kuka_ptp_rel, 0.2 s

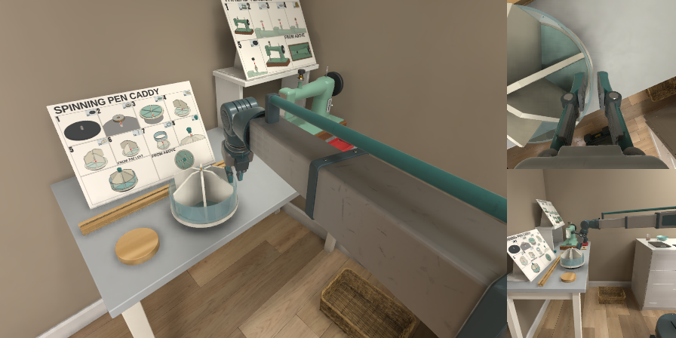R joints 16 85 163 163 -4 -65 8, 876 -257 103, 32 -17 -93, -40 -92 3, 15. Torso joints 649. Base. Camera 402 121 541, 60 -57 -56, -68 -73 2

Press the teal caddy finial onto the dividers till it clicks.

PTP_REL {A1 1.14, A2 1.55, A3 1.3, A4 1.3, A5 0.25, A6 -0.47, A7 -0.47}
